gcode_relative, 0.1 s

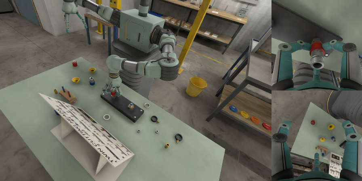R 345 -350 310, 0 0 -100, 0 100 0, 142, tips 0 -82 147, 71 41 147, -71 41 147. L 444 133 63, 0 0 -100, 83 -56 0, 31, tips 0 25 132, 20 -12 132, -20 -12 132. Base. Camera 863 527 685, -62 -34 -71, -60 79 13

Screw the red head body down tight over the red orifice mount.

T2 G91 G1 X0.0 Y0.0 Z0.0 A0.1 B0.0 C-11.3 S16.8
